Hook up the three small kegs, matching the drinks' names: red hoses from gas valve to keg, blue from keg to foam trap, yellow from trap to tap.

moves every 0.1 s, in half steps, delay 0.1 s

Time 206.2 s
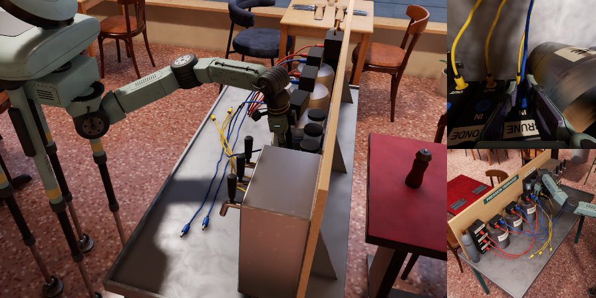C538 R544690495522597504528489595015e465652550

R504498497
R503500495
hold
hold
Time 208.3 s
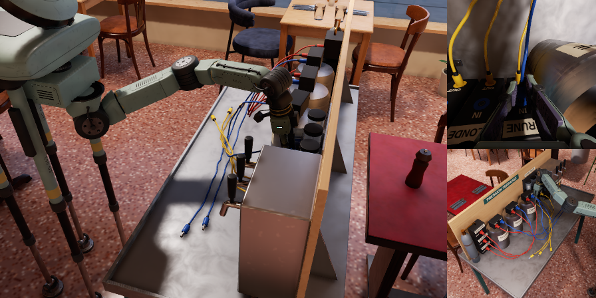C538 R546690494523597505528489596015e466652549

R508498499500500500500
hold
R508500499
hold
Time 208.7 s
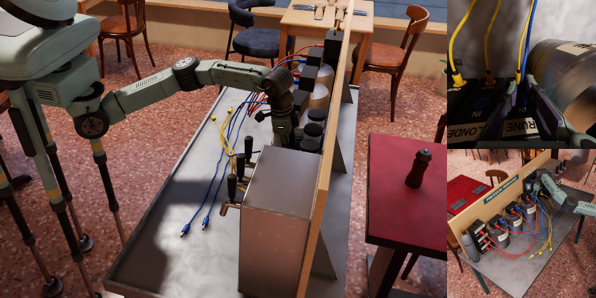C538 R546690494522597505528489595015e466652548

R506500499500500500500
R508500499
hold
hold
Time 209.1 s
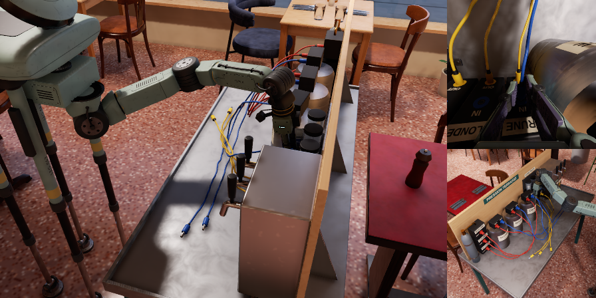C538 R547690494521598505528489595015e467652547

hold
R502502500500500500500
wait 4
R506500497
R512500496500500502500
R521500492498502498500
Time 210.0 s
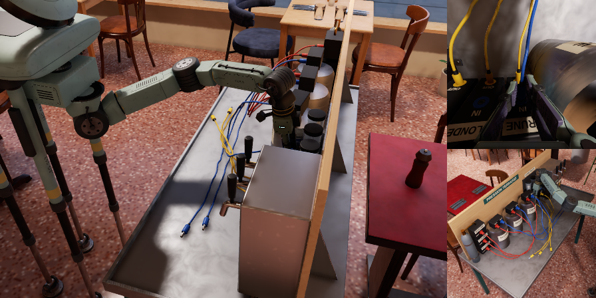C538 R547690494520598505528489595015e467652546

R527502491
R527502491
R521500492499500492500
hold
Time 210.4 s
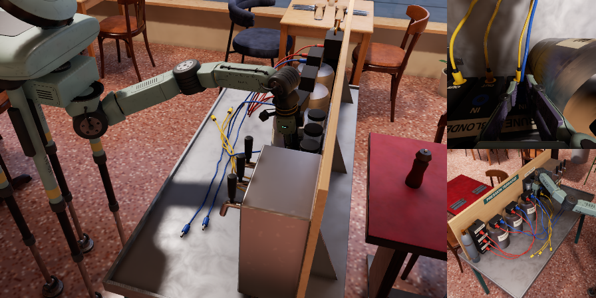C538 R548690493518598505528490595015e468653543

R521502490
hold
R521502492
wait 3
R521502492497502492500
R515500493497502494500
R510500496499502496500
R502500500500502498500
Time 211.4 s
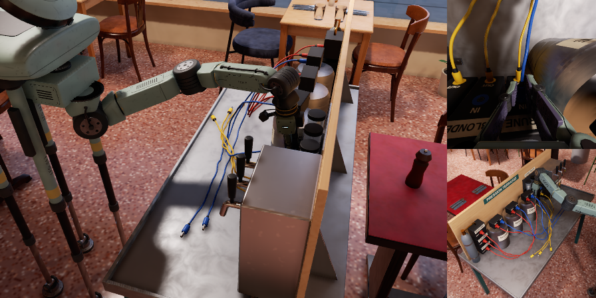C538 R548690493518598505528490595015e468653543

R498498500500500500500
R496498501
hold
R496498501500502502500
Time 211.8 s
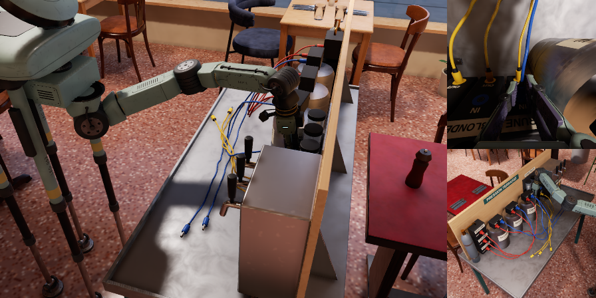C538 R548690493519598505528490595015e468653543

hold
hold
R500498500500500500500
hold
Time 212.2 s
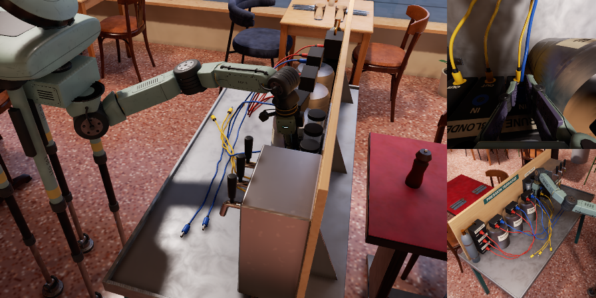C538 R548690493518598505528490595015e468653543

hold
hold
R498500500500500500510
hold
hold
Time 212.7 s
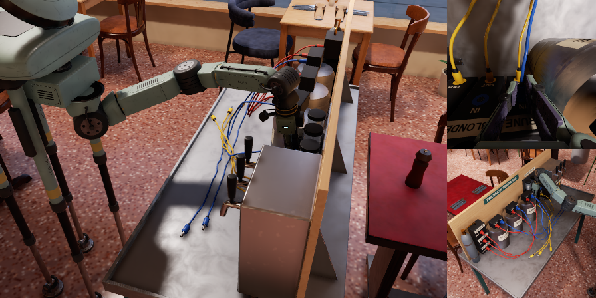C538 R548690493518598505528490595019e468653543

hold
hold
R498496500
R494494501
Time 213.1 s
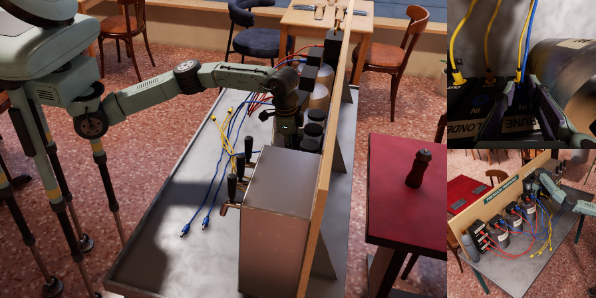C538 R548690493518598505528490595025e468653543

R486484500500502502500
R480474499500504502500
R466466489500512500500
R452464480500524500500
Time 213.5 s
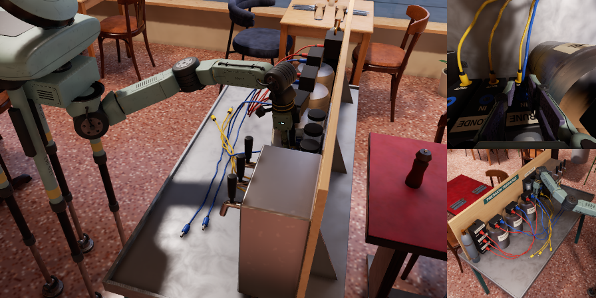C538 R544686493518598505531490595025e467651544

R438472466500536500500
R430486457498546500500e485490533
R423504450498554500500
R420518446498556502500
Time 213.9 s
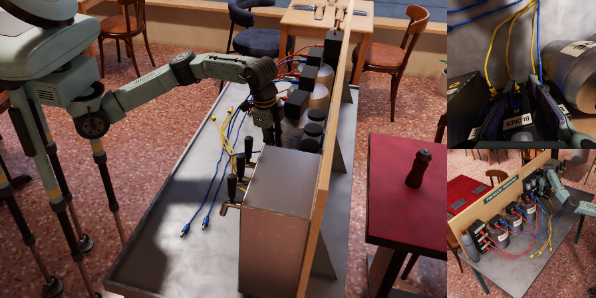C538 R530681485519598499557490581025e464649551

R420530446498556502500
R420536446496558503500
R418538445496558503500e506532511
R420540446499556504500e507528503
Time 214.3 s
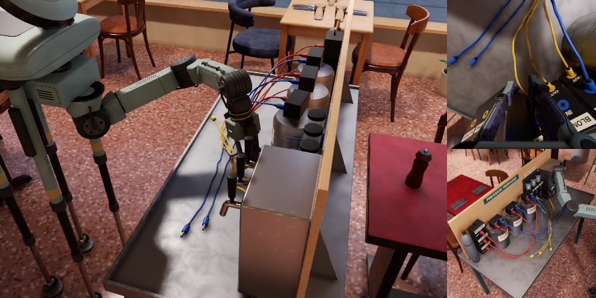C538 R510688472516598488589491545025e464656557

R418546445499558504500e512534496
R420550446498558502500e513538492
R422558448498554502500e514542488
R429564453499550504500e515546483
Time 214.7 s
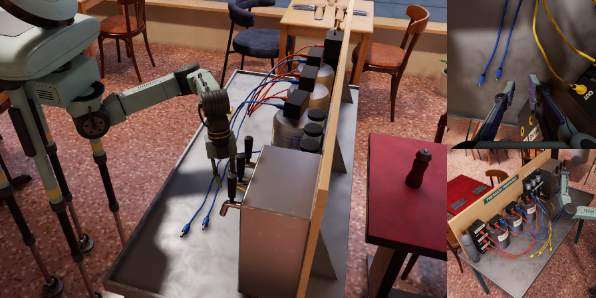C538 R495697461510598483599492509025e466661556

R439564460499544504500e513542484
R452556469498534502500
R470536481498520500500
R484520490500510500500
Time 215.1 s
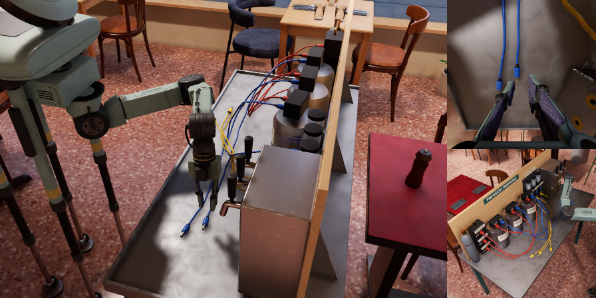C538 R482711453502598480597493478025e469671552

R493508497500504502500
R498502498
hold
hold
hold
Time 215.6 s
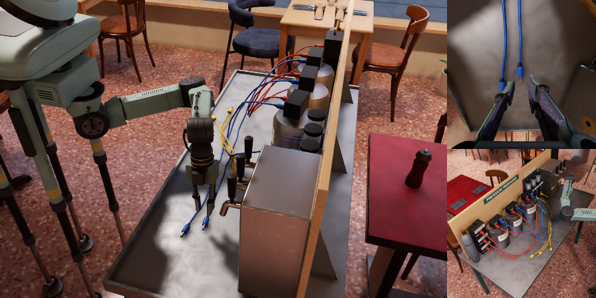C538 R481712452501598480597494476025e469672552

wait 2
R503510506
R504522512
R505542515500498498500
R505556517
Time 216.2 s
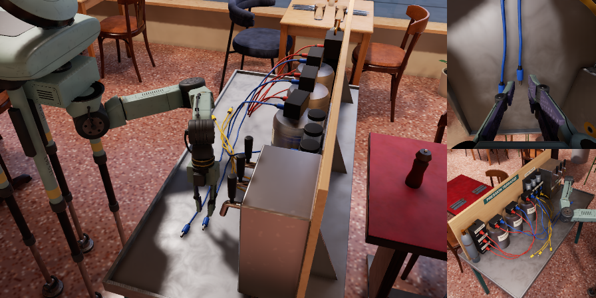C538 R482715454501598480597494477025e469673553

R504554513e493526521
R501546506e496518513
R500528502
R500514500
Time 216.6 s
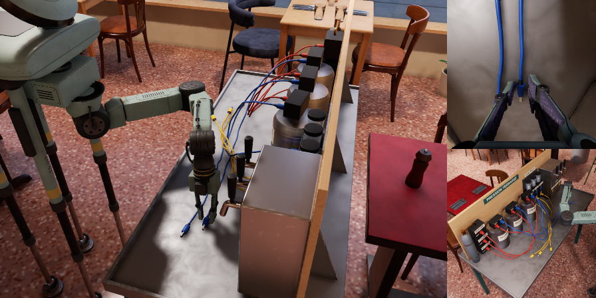C538 R482727456502598480597493477025e468680557

R500506500
hold
R500502500500500500475
hold
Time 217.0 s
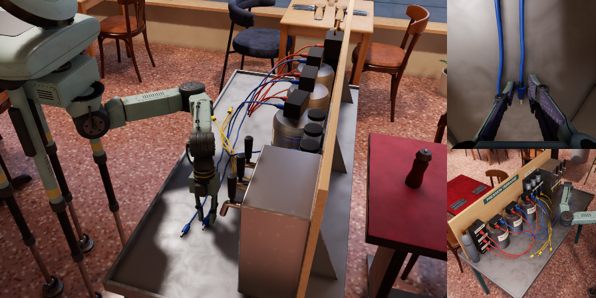C538 R482727456502598480597493477025e468680557

hold
hold
hold
hold
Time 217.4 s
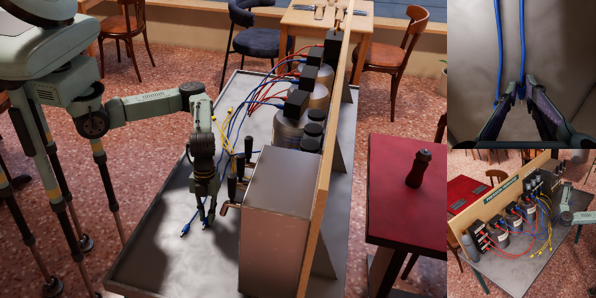C538 R482727456503598480597493477016e468680557

hold
hold
hold
hold
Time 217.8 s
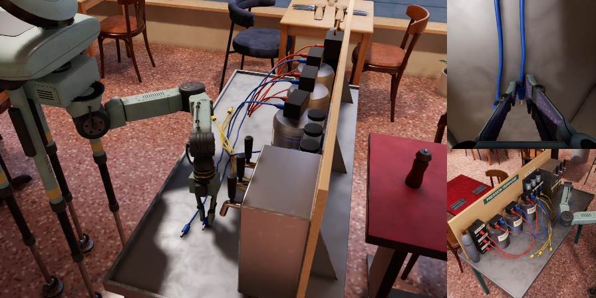C538 R482727456503598480597493477015e468680557

R500498500
R500490500
R500476502500496500500
R501462506500492500500
R504452512500484500500
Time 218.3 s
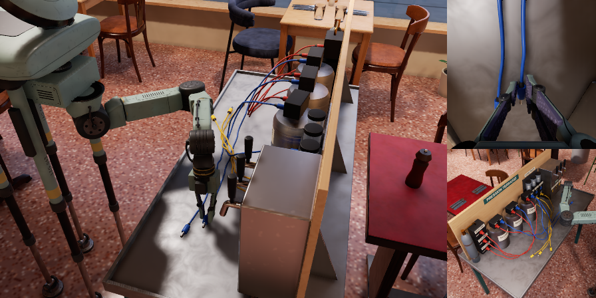C538 R482722457503598480598493480015e467678557

R509450519500474500500e492468515
R517454528500462502500e489464520
R524456535500452502500e487468522
R536462535500448500500e487468520
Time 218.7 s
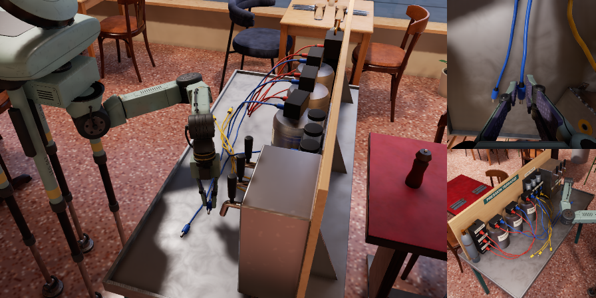C538 R486712463508598481599494508015e465671561

R546464531500446500500
R554464532500444500500
R558464531500444500500
R559464529500444500500e494466499
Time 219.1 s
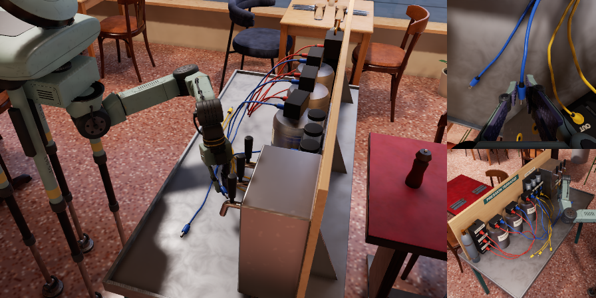C538 R497704470514598486588494548015e464665563

R559464529500444498500e493464497
R563464528500444498500e496466490
R567464527500446500500e501470482
R575466522500448500500e505472471
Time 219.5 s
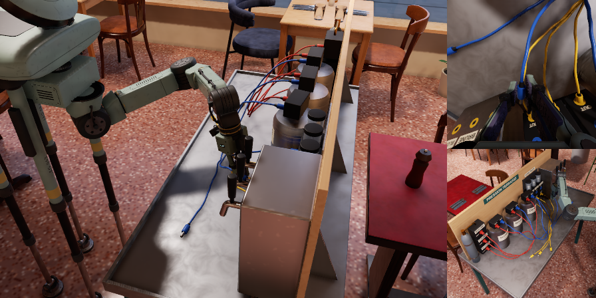C538 R509697475518598492564495577015e463659561

R584468518500450498500e508474462
R581472509500460498500e513480453
R575480502500470498500e514486451
R558488494500482498500
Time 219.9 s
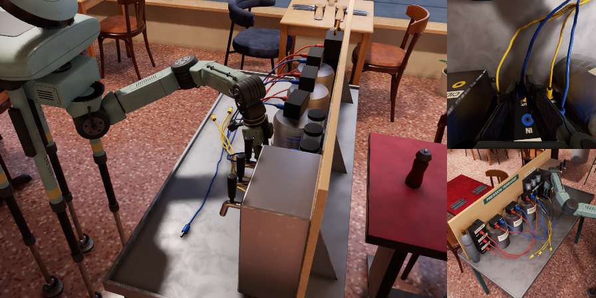C538 R526690479519598498535495594015e465654553

R541496493500492498500
R523498494
R512500496
hold
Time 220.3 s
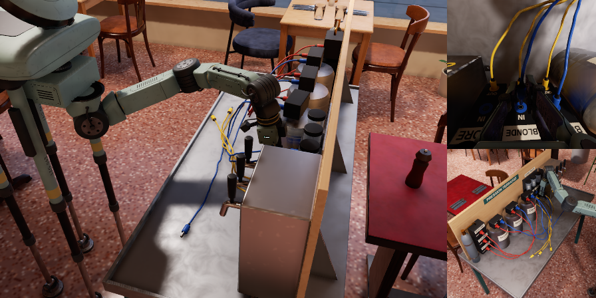C538 R535689478520598499529495596015e467653545

hold
R500500500
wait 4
R504502497500498500500
R510502496
